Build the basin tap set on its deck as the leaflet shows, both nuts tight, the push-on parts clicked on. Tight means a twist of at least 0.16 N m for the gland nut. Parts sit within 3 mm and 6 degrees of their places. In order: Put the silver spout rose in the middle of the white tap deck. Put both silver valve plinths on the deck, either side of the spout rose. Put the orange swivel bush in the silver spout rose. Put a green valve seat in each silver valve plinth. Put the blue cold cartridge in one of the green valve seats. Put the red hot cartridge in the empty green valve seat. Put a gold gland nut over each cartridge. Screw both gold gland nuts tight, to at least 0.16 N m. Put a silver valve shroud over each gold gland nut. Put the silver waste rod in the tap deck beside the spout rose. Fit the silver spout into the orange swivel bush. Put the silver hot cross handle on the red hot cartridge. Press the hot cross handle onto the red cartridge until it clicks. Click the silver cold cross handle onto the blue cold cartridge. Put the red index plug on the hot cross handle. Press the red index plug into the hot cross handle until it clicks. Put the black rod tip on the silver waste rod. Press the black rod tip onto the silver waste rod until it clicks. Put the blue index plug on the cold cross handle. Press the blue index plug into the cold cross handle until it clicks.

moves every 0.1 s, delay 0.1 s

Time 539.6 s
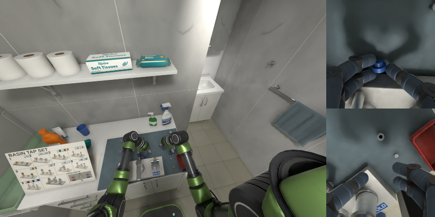C543 R508690341500600500592500460034t500474645i512525647m488525647e551661256 L465711341499599486599503510012t500516645i512485647m488487646e445657261

L495491516483492489500
L495494518482492489500
L494496519483492488500
L495500516485492489500
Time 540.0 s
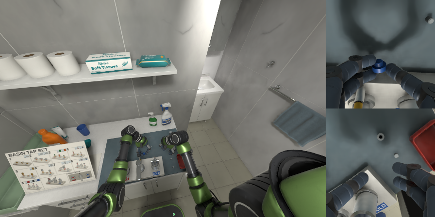C543 R508690341500600500592500460034t500474645i512525647m488525647e551661256 L464708346511595470598495518012t500516645i512485647m488487646e443652273

L496504512488493491500i500507498
L498506507492496494500
L499504503
hold
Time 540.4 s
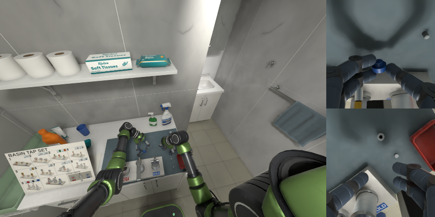C543 R508690340500600500592500460034t500474645i512525647m488525647e552661256 L463709350524587457595487527012t500516645i512485647m488487646e440644285

hold
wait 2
L500500499
L500503499501499500500
L500505499
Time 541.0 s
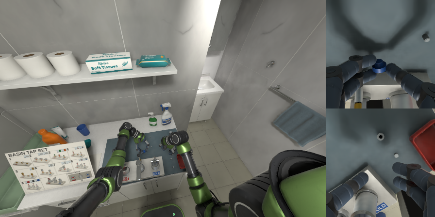C543 R508690340500600500592500460034t500474645i512525647m488525647e551661256 L463709350524587456595487527012t500516645i512485647m488487646e440644286

L500507498
L500507498501500500500
L500507498
L500506499
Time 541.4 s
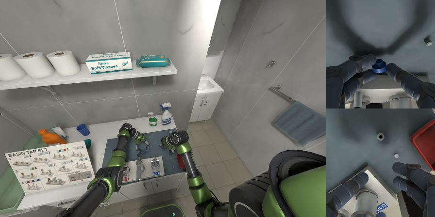C543 R508690340500600500592500460034t500474645i512525647m488525647e551661256 L463711350525587457595487528012t500516645i512485647m488487646e440644285

hold
L500499499t500494498i500507497
hold
hold
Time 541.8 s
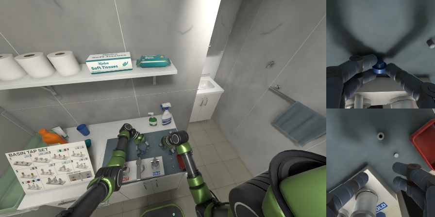C543 R508690341500600500592500460034t500474645i512525647m488525647e551661257 L463712351524587458595487527011t500515645i512487646m488487646e440644286

Lm500502499
hold
hold
Lt500497499i500504499m500501500
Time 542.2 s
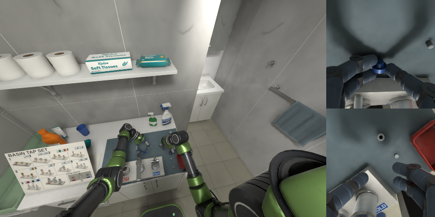C543 R508690340500600500592500460034t500474645i512525647m488525647e551661256 L463712350525587458595486527011t500515645i512487646m488487646e440644285

L501499499t500499500i500501500m500501500
Lt500501500i500499500m500499500
Lt500503500i500498500m500497500
Lt500504500i500496500m500496500
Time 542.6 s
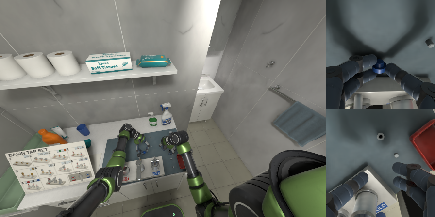C543 R508690340500600500592500460034t500474645i512525647m488525647e551661256 L463712350525587458595486527013t500516645i512486646m488487646e440644285

L500499499t500507500i500493500m500492500
Lt500514500i500486500m500485500
Li500487500
Li500487500
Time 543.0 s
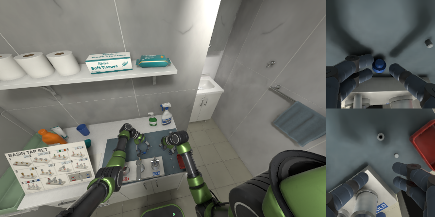C543 R508690340500600500592500460034t500474645i512525647m488525647e551661256 L463712350525587458595486527026t500523645i512480646m488479646e440644285

Li500489501
Li500490501
hold
L499497499i500492502
L498488500i500492502
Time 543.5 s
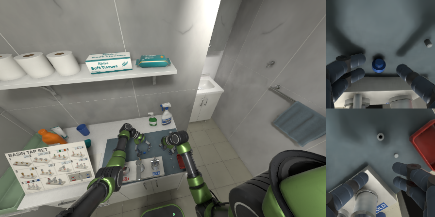C543 R508690341500600500592500460034t500474645i512525647m488525647e551661256 L463712350525587458595486527044t500531645i512471645m488470646e440644286

L498479501
L498472502i500500501
L499474502i500504499
L499482501i500506499
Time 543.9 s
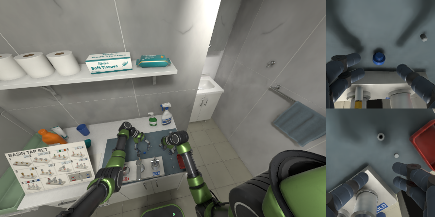C543 R508690340500600500592500460034t500474645i512525647m488525647e552661256 L463706351525587458595486527047t500531645i512464648m488470646e440645285

hold
hold
hold
hold
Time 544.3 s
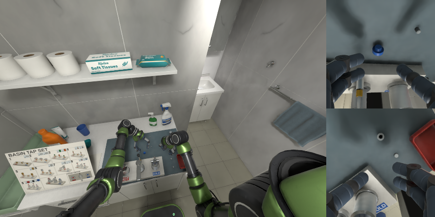C543 R508690340500600500592500460034t500474645i512525647m488525647e551661256 L462703352525587458595486527045t500531645i512469647m488470646e439645285

L500498498503499502500t500498500i500502500m500502500
L501498497507498504500t500496500i500505500m500504500
L502499495513497507500
L503500494517496509500t500496500i500505500m500504500
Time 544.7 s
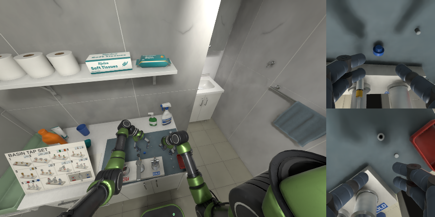C543 R508690340500600500592500460034t500474645i512525647m488525647e552661256 L462703351522590463595488528039t500528645i512473646m488473646e440647280

L504501493520495510500t500496500i500505500m500504500
L504501493520495511500t500496500m500504500
L503501493520495511500t500499500i500501500m500501500
L503502494520495511500t500496499i500504499m500503500
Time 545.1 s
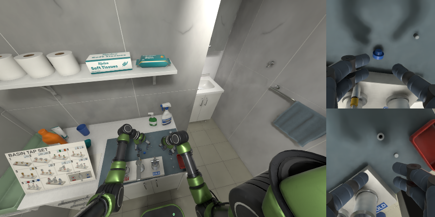C543 R508690341500600500592500460034t500474645i512525647m488525647e551661256 L463703350512598485595493531031t500525645i512477646m488477646e443654267

L503502494520494511500t500499500i500501500m500500501
L503503494520494511500t500497500i500503500m500502500
L503503493520494512500t500500501i500500501m500500501
L503504494520495512500t500498500i500502500m500502500
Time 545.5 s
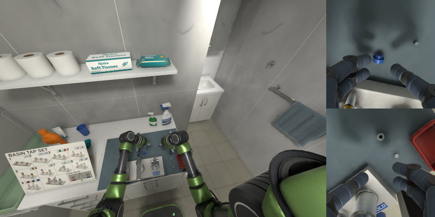C543 R508690341500600500592500460034t500474645i512525647m488525647e551661256 L464704349502600504593497535027t500523645i512479646m488478646e444658256

L503505495517496510500t500501500i500499500m500501500
L502505496513497508500t500501500m500500499
L501504497508498505500m500499500
Lm500499500
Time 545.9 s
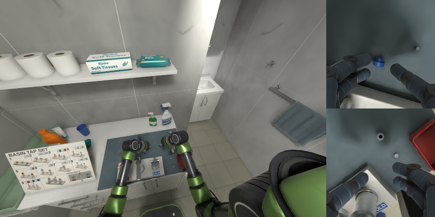C543 R508690341500600500592500460034t500474645i512525647m488525647e551661257 L464706349490597522592500540028t500523645i512478646m488478646e445661244

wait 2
L500499499
hold
L500502499
L501509500499499502500
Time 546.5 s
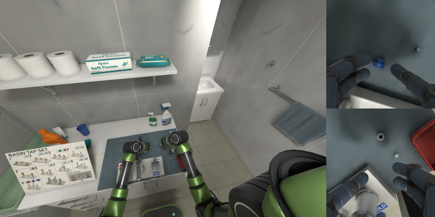C543 R508690341500600500592500460034t500474645i512525647m488525647e551661256 L464706348489597524592501540028t500523645i512478646m488478646e445661243

L501515500499498503500
L501519500
L500516499
L500510499
